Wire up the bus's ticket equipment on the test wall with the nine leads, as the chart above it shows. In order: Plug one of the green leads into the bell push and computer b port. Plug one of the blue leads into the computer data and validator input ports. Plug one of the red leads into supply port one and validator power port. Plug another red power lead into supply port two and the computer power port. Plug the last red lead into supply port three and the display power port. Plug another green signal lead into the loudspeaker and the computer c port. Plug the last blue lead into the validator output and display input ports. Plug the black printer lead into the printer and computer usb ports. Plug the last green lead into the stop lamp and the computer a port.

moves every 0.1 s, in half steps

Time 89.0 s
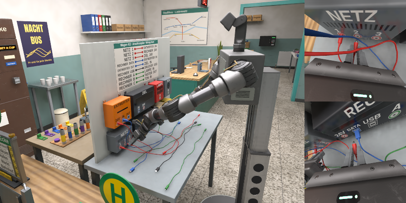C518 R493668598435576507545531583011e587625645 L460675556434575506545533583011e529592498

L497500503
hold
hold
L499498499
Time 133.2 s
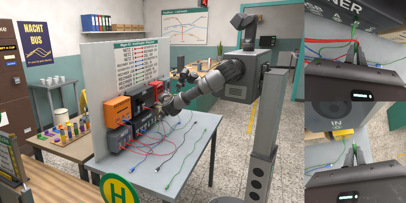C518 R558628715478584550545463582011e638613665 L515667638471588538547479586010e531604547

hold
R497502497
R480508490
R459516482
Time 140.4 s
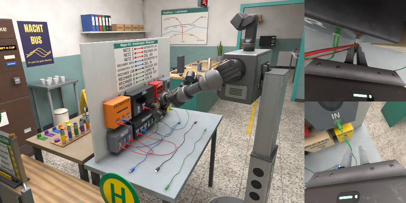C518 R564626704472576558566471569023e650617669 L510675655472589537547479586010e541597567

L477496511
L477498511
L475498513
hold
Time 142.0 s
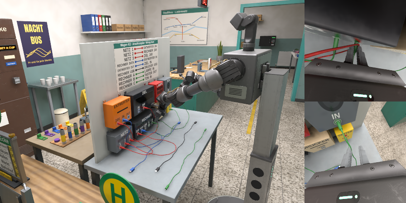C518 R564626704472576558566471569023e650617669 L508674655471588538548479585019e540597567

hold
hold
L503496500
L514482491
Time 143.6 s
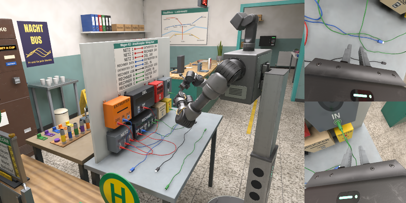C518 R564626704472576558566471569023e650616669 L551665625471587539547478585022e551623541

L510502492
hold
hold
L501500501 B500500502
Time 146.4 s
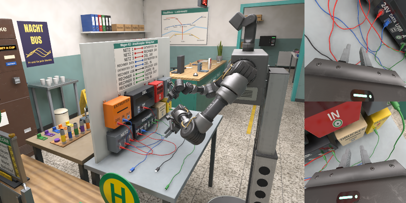C518 R536639671469578554573483566029e622616669 L519665566441579518499477597028e552619487

R545540498489534506500 L436498416496474507500
R547542496489534506500 L433500419493474502500e514506475
R545540495490534508500 L431502422491474498500e522518490
R544540496490534508500 L431502424490474496500e520516499
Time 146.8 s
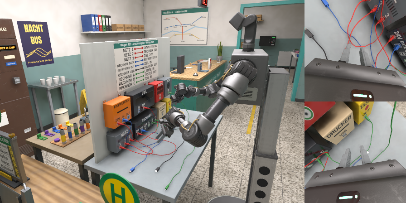C518 R546647670478580555588492547029e627618671 L504665549438579502480482596028e553619479

R544540496492534506500 L429502423490474496500
R544542496492534506500 L428502425490474496500
R545542495490536508500 L428502425490472496500
R542540495489534506500 L429500426490474496500
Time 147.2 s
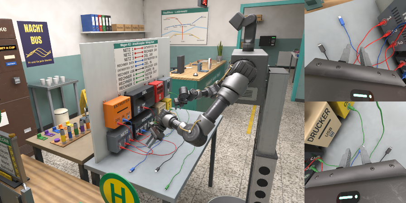C518 R555656669488583554597500523029e631619671 L489666533442580485461490592028e554619479

R538540497489534506500 L431500424490474496500e470476503
R524538503489534503500 L431500424491474498500e465466500
R508536510489534501500 L429502426491474498500e462462501
R491536516487534496500 L434508430493472496500e461464508
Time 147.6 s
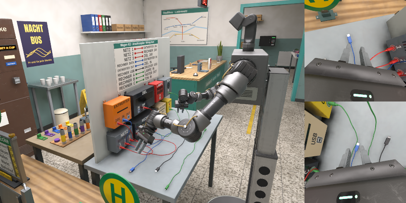C518 R560663670497587550600503501029e633622667 L476666519448580471446496584028e547613480

R483540519487534496500 L444518439493470496500e463466518
R487548515491534498500 L467536459494468497500
R495556509496534499500 L486550480497468500500
R500556503499530501500 L501552493500472500500
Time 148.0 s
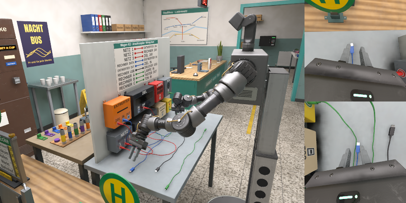C518 R557675673512590542596500472029e626625658 L467675509459580455426500568028e541608485

R503548500500526500500 L504542498500478500500
R501528499500516500500 L504526501500486500500
L501510501
hold
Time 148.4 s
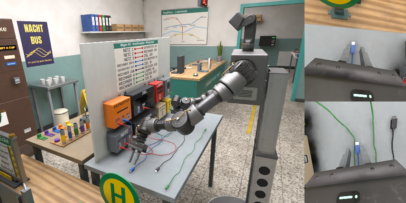C518 R557680672516590540593500463029e624626654 L467679509463580452421500561028e540608491

hold
hold
hold
L500498500
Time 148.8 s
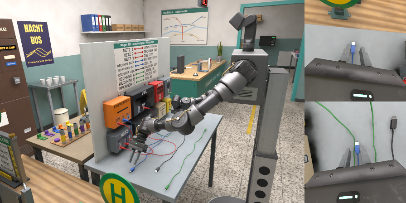C518 R557680672516590540593500463029e624626654 L468679509463580452421500561028e540608491

hold
hold
hold
R503512497500510500493 L503512500500492500500
R504524496500520500500 L504524498500486500500
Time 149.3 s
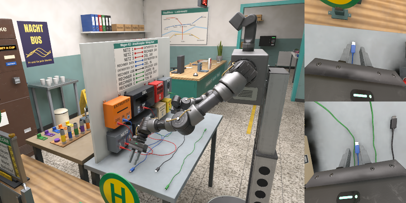C518 R558681672517590540592500461029e623626653 L468680509464580451420500559028e540608492

R503530494500520500500 L503530500500484500500
R503530497501514501500 L503530500500486500500
R501528499501508501500 L504526501500490500500
R503526500 L503522500
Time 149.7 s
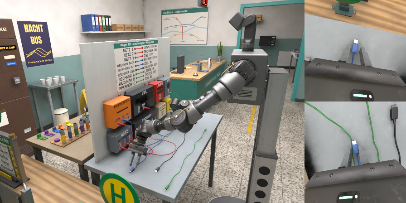C518 R558688672521590538587500451022e621626649 L468686509470580448414500551028e540608498

R500516500500500500500 L501520501
L500520500
L500514500
hold
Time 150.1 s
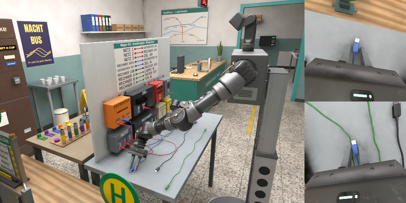C518 R558690671521590538587500451022e620627648 L468690509470580448414500551028e540608502

R500500500500500500478 L501500501501500501472
hold
L500500500500500500500
hold
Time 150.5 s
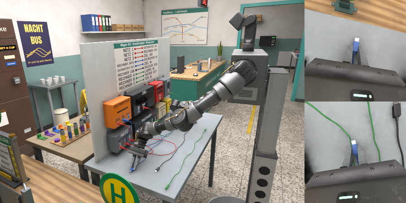C518 R558690671521590538587500451015e620627648 L469690509469580448414500551015e540608501

hold
hold
R500470500500488500500 L499474501500510500500
R503442497501474501500 L497446503500522500500e502500435
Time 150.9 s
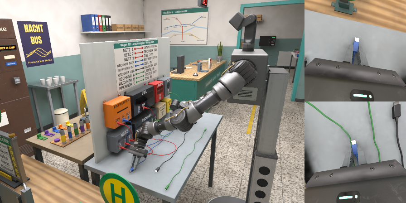C518 R558688671520590539588500453015e621627649 L468688510468580449415500553015e540608499

R519440479503468505500 L506430503502530504500e510504415
R537452458508466510500 L519432506502534507500
R549466445511464512500 L530440508502536510500
R545474441511466512500 L533448514503536511500
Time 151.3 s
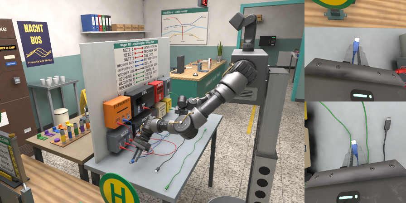C518 R564677664503588547597509477015e633626662 L471675511453578459430495571015e544610481

R519472439508464510500 L527452524502536510500
R484464443504462504500 L516452533502536507500
R445458451501462499500 L504452541499536504500
R418454456500462492500 L495450544497536503500
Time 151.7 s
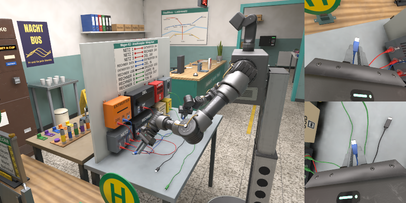C518 R561669653487586549599513504015e632623666 L476664518440576475452491587015e546609471

R406452461498462490500 L494448548497538503500e483476492
R403450461498462490500 L495448547497538503500e481474494
R406448458500462492500 L500448548497536500500e483482501
R411446455500462492500 L503448548496536499500
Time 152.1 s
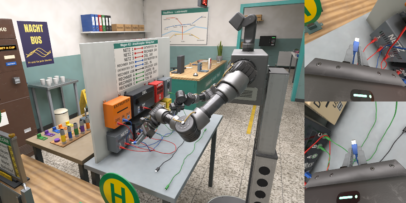C518 R541659644481588544595505531015e619623655 L475653528434574490478493597015e543605470

R419444446500462494500 L504446547494536497500
R427442437500462494500 L505446545496536496500
R438440425501460496500 L505446548496536496500e477480520
R447438418501462499500 L504448547496536496500e468462514
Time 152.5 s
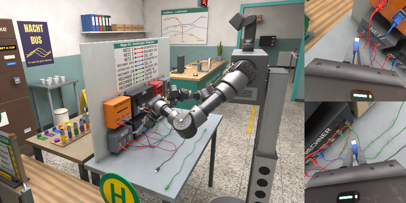C518 R525647631474589537582501557015e606619643 L476642538434575506505496600015e539602474

R450438415500462500500 L498452547496536496500e461446505
R449438416499462499500 L491456546496538496500e460436499
R438440425499462499500 L483460549497538495500e466446507
R429444439499462499500 L477462549497536495500
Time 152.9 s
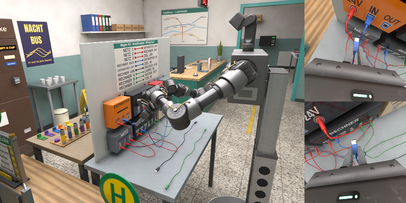C518 R515635616466589529566500575015e596614631 L475633547439577518528499596015e531591475

R434454454499468499500 L477468544497532495500
R447466469499478499500 L481474536497526497500
R472482486500488500500 L490484523499514499500
R493494496 L498492509500504500500
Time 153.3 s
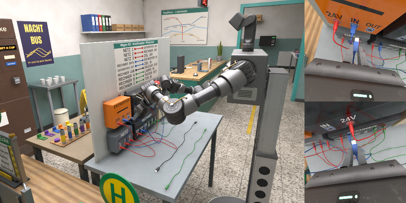C518 R502627607462590521548500588015e589608622 L471627555447580529548500588015e528586479

hold
hold
hold
hold
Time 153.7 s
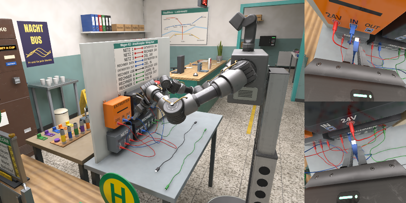C518 R502626607462590521548500588015e589608622 L471627556447580529548500587015e528586479

hold
hold
L500510524
L498518550
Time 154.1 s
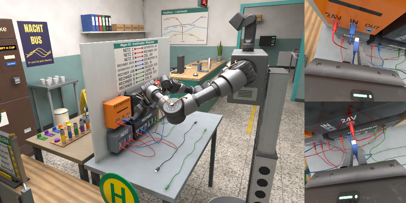C518 R502627607462590521548500588015e589608622 L471627557447580529548500588015e528586480

L496520558
L491516551
L486512536
R501498499 L484504518
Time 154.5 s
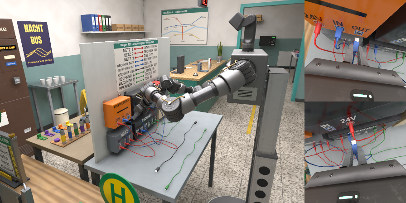C518 R502627607462590521548500588015e589608622 L469631568447580529548500588015e527588490

L490500508
hold
hold
L500500500
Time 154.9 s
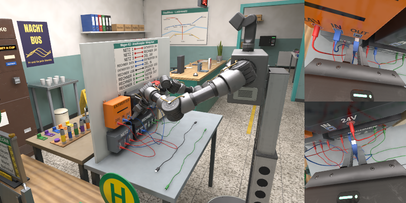C518 R502626607462590521548500588015e589608622 L467631569447580529548500588015e527588491

L499500501
L490500505
L484498509
L479498511
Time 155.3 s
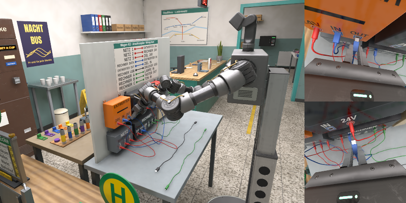C518 R502626607462590521548500588015e589608622 L465631570447580529548500588015e527587492

L478498513
L478498513
L479500511
L479500511
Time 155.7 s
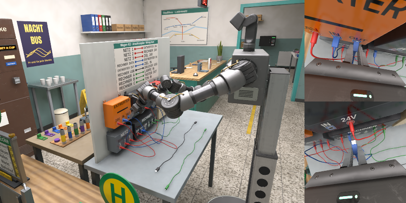C518 R503626607461590521548500588015e589608622 L463631571448580529549500587015e526586496

L481500510
hold
hold
hold
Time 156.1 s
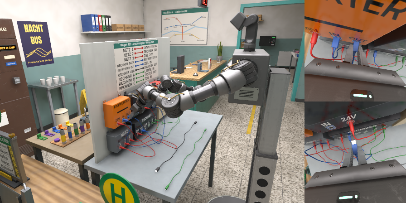C518 R503626606461590521548500588015e589608622 L463631571448580529549500587015e526585496

L490498505503498503500
L500498500
L501498499
hold
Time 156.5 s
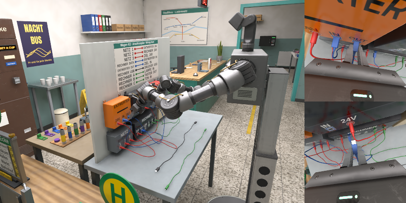C518 R502627607462590521548500588015e589608622 L463631571447580529548500588015e526586494

hold
hold
hold
L500498500500500500512
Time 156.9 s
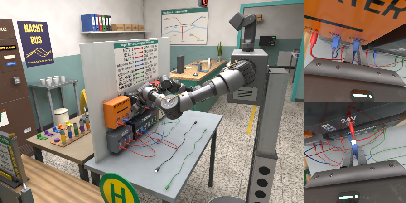C518 R502627607462590521548500588015e589608622 L463631571447580529548500588015e526586494

hold
hold
hold
L507498498
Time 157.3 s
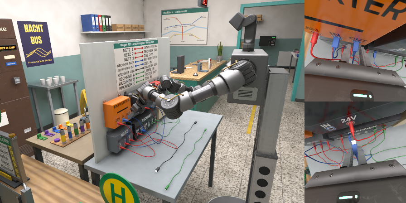C518 R502626607462590521548500588015e589608622 L463631571447580529548500588027e526586494

L522486490
L538476478
L552476460
L555482450501500501500e505494443
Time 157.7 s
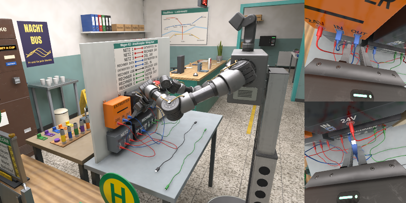C518 R502627607462590521548500588015e589608622 L470627567447580529548500588027e527587489

L548488452e501482439
L536494465e499480453
L520498483e499488477
hold
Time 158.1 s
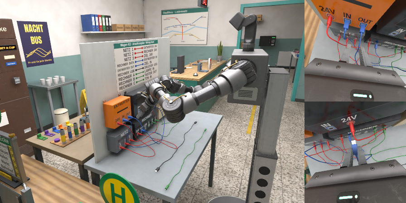C518 R502626607462590521548500588015e589608622 L478625559446579530548499588027e527584480

hold
hold
hold
B500500503
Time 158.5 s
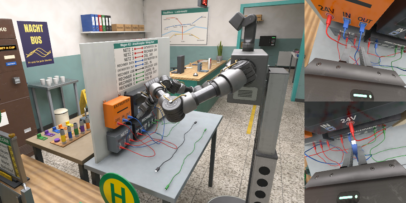C518 R502627607462590521548500588015e589608622 L478626559447579530548500588027e527584480

B500500514
B500500531
R500500494 L500500494 B500500543
B500500543
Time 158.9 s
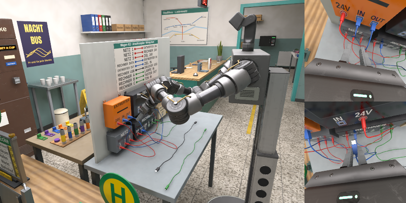C518 R498627596460590518541500591015e584608617 L478626546444579525541500591027e533584470

B500500531
R500498503 B500500513
R501500511 L501498511
hold
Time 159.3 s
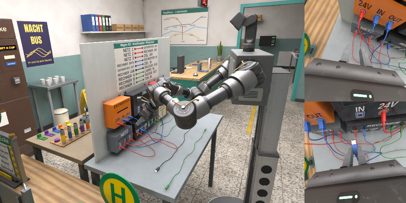C518 R496626585459590516536500593015e580608613 L478626534443579523536499593027e538584463

hold
hold
R501498493
hold
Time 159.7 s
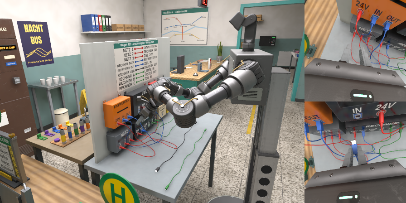C518 R496627586459590516536500593015e580608613 L478626536443579522536499593027e537584464

hold
hold
R500500521500504500500 L499498501500490500500e493490505
R501500538500510500500 L498500496501480501500e488478511
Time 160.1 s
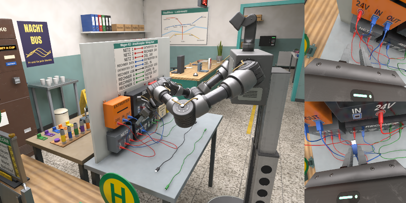C518 R496627588459590516537500593015e580608614 L478625536443579521534499594027e537583464

R499500555500514500500 L498498496506474503500e488478505
R499500564500514500500 L500498500510476507500e493484499
R499500558500514500500 L499498501510480507500
R499498543500510500500 L500498500507484504500e497494500
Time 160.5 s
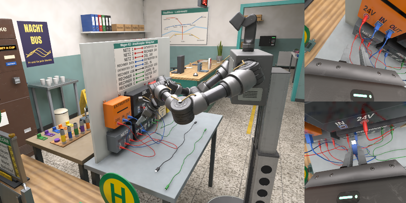C518 R496627600461590520546500589015e581609620 L478625535437576515517495598027e535580465

R500498521 L501500499506490503500
R500500506500502500500
hold
L500498500
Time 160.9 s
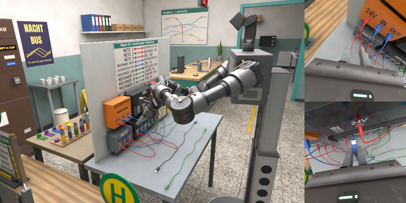C518 R496627603462590521548500587015e581608621 L478625535435575514513492599027e535579465

R497500497
R479508487
R459516474 L500500500
R452518470
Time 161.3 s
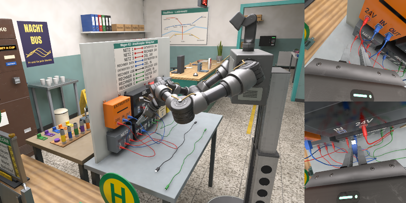C518 R491629600462590521549500587015e579606618 L478625536435575514513492599027e535579465

R453514474
R463510488
R473504503
R486500506
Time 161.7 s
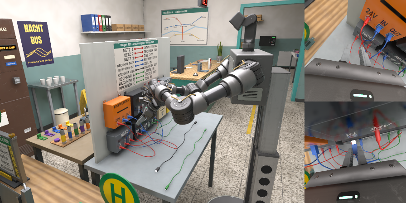C518 R483631598462590521548500587015e574600613 L477625535435575514513492599027e535579465

hold
hold
hold
R500500500
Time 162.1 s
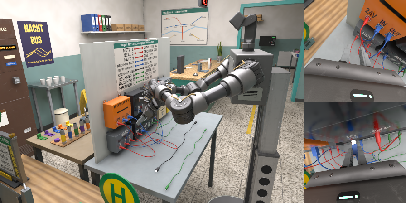C518 R483631598462590521548500588015e574599613 L478625535435575514513492599027e535579465

hold
hold
R493498505
R485498508
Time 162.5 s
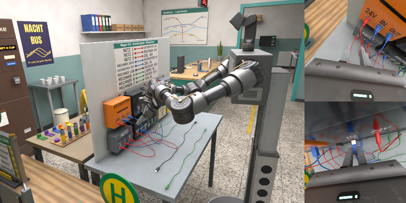C518 R482631598462590521548500588015e574599613 L478625535435575514513492599027e535579465

R481500510
R478500513
R478498513
R478498513
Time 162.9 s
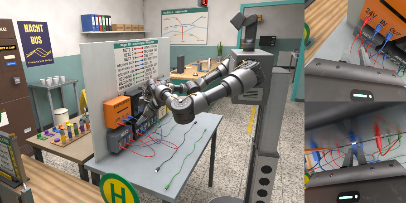C518 R479631600463591521548500587015e572595611 L478625535435575514513492599027e535579465

R478500513
R481498512
R482498511
hold
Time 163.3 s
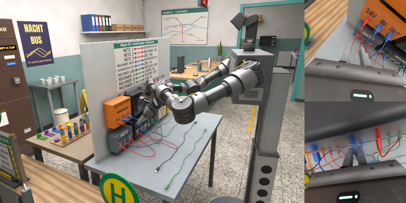C518 R478631600464591520548500588015e571594611 L478625535435575514513492599027e535579465

hold
R489498506
R499498501
R500498500502500504500
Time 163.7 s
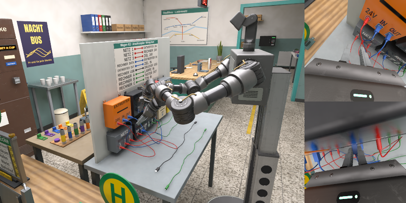C518 R478631600463591520548500588015e572595612 L478625535435575514513492599027e535579465

hold
hold
R499498501501500501512 L508516491500496503500
L512536481502490507500
